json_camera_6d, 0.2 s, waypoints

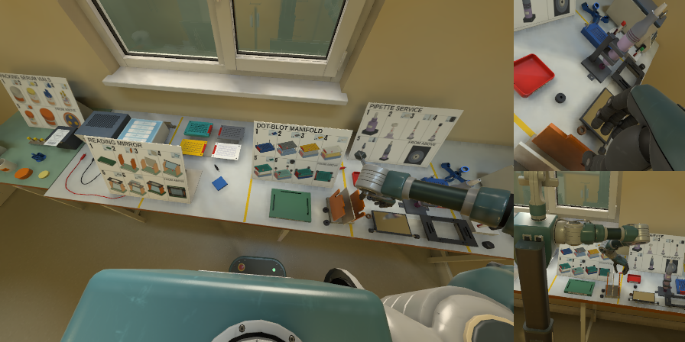R 429 100 658, 1 50 87, 100 -8 3, 28, tips 15 25 124, 21 69 125, 4 69 125, -12 69 122, -28 71 109. Base. Head 4 60. Camera 805, 0 -50 -87
{"arm": {"position": [0.429, 0.100, 0.658], "rotation": [-0.087, -0.864, 0.496, 0.996, -0.082, 0.031], "gripper": 0.028, "thumb": [0.015, 0.025, 0.124], "index": [0.021, 0.069, 0.125], "middle": [0.004, 0.069, 0.125], "ring": [-0.012, 0.069, 0.122], "little": [-0.028, 0.071, 0.109]}, "base": [0.000, 0.000, 0.000], "head": [0.071, 1.046]}

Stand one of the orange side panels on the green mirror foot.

{"arm": {"position": [0.431, 0.108, 0.673], "rotation": [-0.078, -0.860, 0.504, 0.997, -0.070, 0.036], "gripper": 0.028, "thumb": [0.015, 0.025, 0.124], "index": [0.021, 0.069, 0.125], "middle": [0.004, 0.068, 0.125], "ring": [-0.012, 0.069, 0.122], "little": [-0.028, 0.071, 0.109]}, "base": [0.000, 0.000, 0.000], "head": [0.070, 1.046]}
